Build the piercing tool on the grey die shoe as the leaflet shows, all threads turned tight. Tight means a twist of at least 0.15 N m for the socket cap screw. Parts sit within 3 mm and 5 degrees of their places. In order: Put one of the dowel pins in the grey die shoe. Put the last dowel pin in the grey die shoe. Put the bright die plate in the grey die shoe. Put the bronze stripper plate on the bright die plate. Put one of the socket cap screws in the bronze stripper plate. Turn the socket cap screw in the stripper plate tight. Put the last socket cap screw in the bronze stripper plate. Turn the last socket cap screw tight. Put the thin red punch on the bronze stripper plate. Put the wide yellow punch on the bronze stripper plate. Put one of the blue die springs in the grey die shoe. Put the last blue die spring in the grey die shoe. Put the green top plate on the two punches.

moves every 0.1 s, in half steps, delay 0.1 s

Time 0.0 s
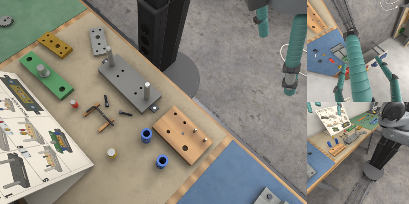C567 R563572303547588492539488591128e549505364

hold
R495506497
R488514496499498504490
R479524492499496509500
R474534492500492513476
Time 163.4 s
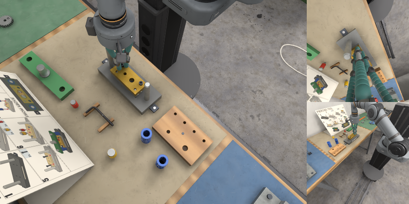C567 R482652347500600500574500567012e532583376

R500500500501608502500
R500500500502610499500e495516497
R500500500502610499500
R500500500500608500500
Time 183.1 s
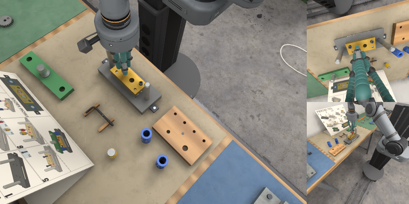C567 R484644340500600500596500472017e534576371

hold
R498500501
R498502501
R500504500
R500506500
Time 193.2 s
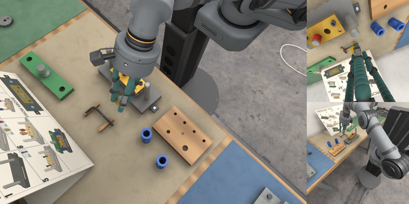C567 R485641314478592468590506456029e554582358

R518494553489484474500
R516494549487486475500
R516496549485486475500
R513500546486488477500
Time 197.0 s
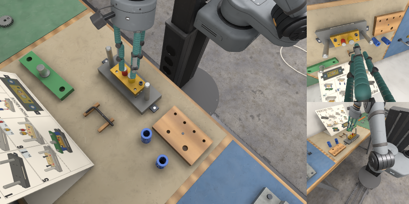C567 R490630330487594469598507481035e558562359

R518468458520482534500e577454477
R524478446520478534507e575468479
R532494430521472531500
R536512418521466527505
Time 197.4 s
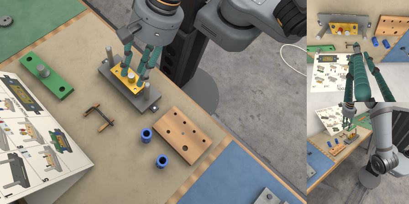C567 R496625318468593480595532500042e574555355

R539530413525462517500
R537540416528462510505
R532546426534466508500
R530548437538470506500
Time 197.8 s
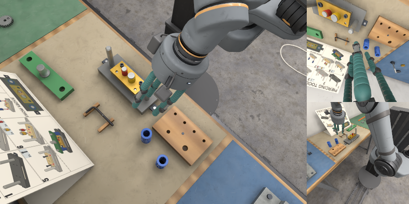C567 R504633301463593490586538534050e577559344

R524546446540478506500
R520544453538484506500
R516544459536488507500
R512542466530490507500
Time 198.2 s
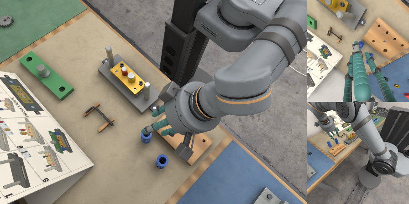C567 R509643290459590512579528555050e575567326

R506538479520494504500
R499530492511496503500
R496516499
hold
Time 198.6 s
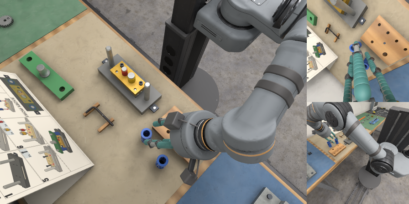C567 R509649287456587521576524560050e574573319

R500500500
R499500498500500500500
hold
R500500500
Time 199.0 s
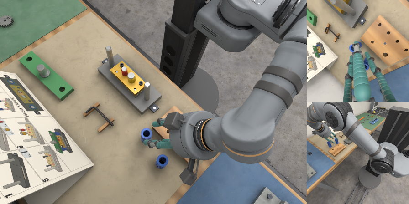C567 R509649287456587521576524560050e574573319

R501502502
R494512502
R489524504500498500500
R487528504
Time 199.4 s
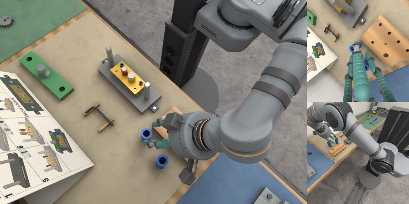C567 R508652287456587520576524560050e573574319

R487526504
R489522504
R492518503
R496510501
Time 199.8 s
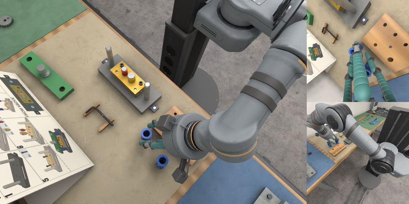C567 R505657288456587520576524561050e572576318

R496504501
R499502503
hold
hold
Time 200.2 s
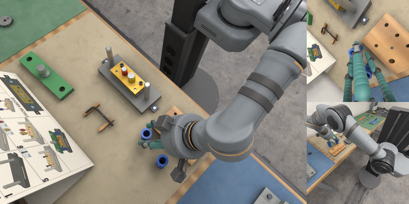C567 R505657288456587520576524561050e571577318

R500500500500500500460
R500500500500500500460
R500500500500500500460
R500500500500500500460
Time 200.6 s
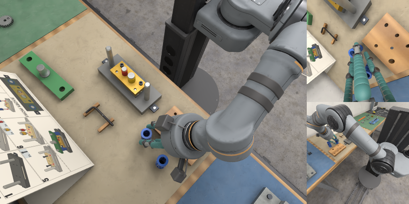C567 R505657288456587520576524561038e571577318

R500500500500500500490
R500500500500500500490
R500500500500500500490
hold
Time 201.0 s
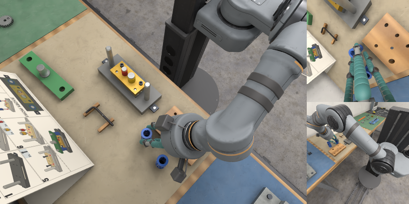C567 R505657288456587520576524561037e571577318

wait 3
R500484500497498499500
R501464502493496498500
R501448508483494499500
R501442516476492497500
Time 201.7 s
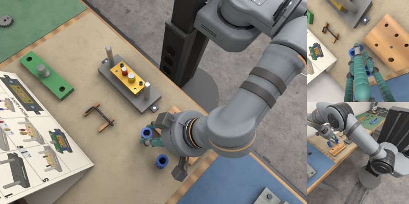C567 R505652289456588516574526561037e573571324

R502440525472490497500
R500440532472488497500
R500434544478486499500
R500428557488488502500
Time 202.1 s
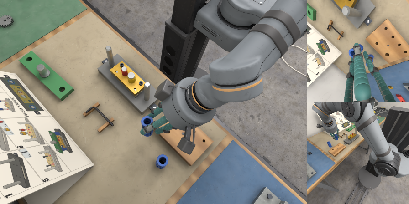C567 R505639295457590493570538561037e579560342

R501432567507492502500
R501440571527498504500
R499450568535502505500
R498460564533502504500
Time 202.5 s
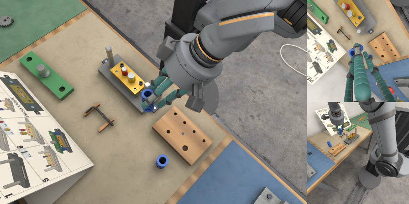C567 R505625309455589498565534567037e584553348

R500480557526502502500
R500498544518502503500
R499514523511502501500
R501520508504500501500
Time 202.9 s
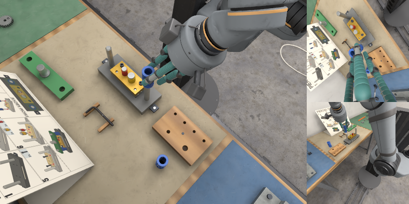C567 R505622320453588513565525572037e584553348

R499516503
hold
R500500500
hold
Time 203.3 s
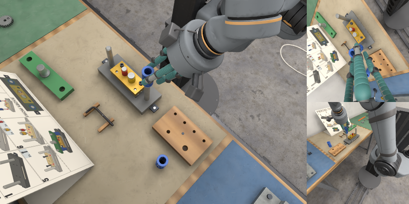C567 R505625321453587513565524572037e584553348

hold
hold
R499502498
R499504496
R499508496
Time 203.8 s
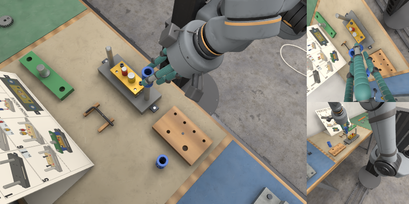C567 R505625320453587513565524572037e584553348

R500510500
R501514502
R501516502
R500512500
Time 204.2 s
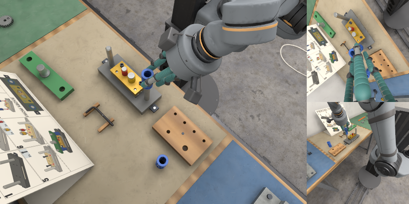C567 R505628320453587513565524572037e584554347

hold
hold
hold
R500526500
R500554500
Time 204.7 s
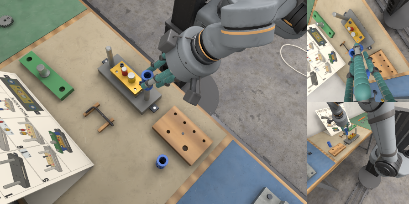C567 R505629320453587513565524572037e583555347

R500562500e491524499
R500554500
R500546500
R500542500
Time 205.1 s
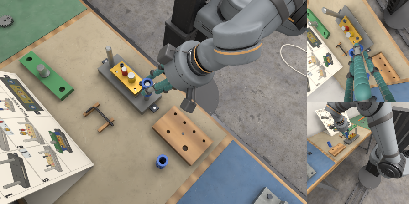C567 R505641320453587513565524572037e582558347

R500536500502500499500
R500530500
R500526500
R500520500502500499513
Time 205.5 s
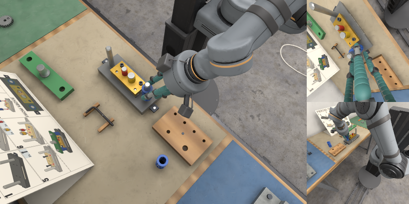C567 R505649320453587513565524572037e580562345

R500510500
R500504500
hold
hold
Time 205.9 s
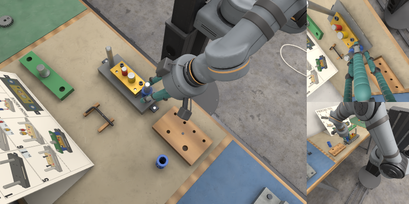C567 R505652320453587514565524572050e579562345

hold
R500484500
R500466500
R500452500497496499500
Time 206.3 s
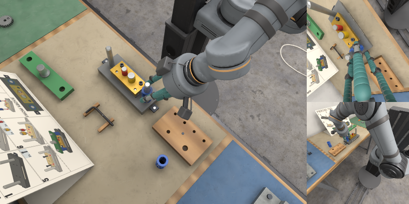C567 R505648320453587514565524572050e580561346

R499444498493492498500
R499434496488486496500
R500428494485478494500
R503428484484474497500
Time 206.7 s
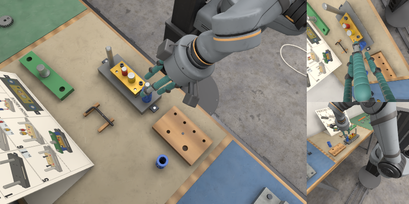C567 R505634319455589502558528577050e584554352

R507436477484474497500
R513456464487474498500
R517480454491476499500
R522506440496472499500
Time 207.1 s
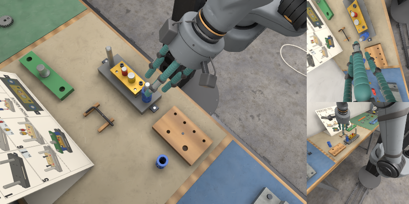C567 R508624312457589485543535584050e587551356

R526526426499468503500
R529540421504466505500
R529544423510466505500
R529548427513468508500
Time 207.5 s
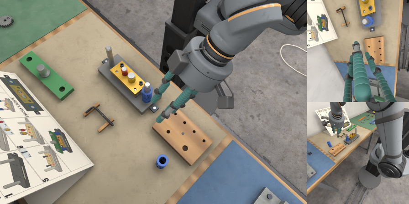C567 R514632296460589478520532593050e586554350

R525550430511472509500
R525548437509476508500e499530465
R520542445506480506500e498532469
R516536453504484505500
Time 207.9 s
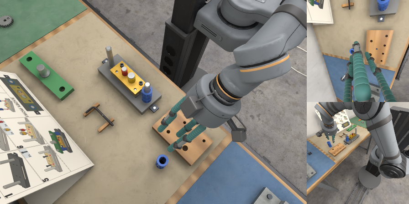C567 R519642282459588477500525597050e586561342

R512532460501488504500
R504528473499492503500
R497524484499496503500
hold
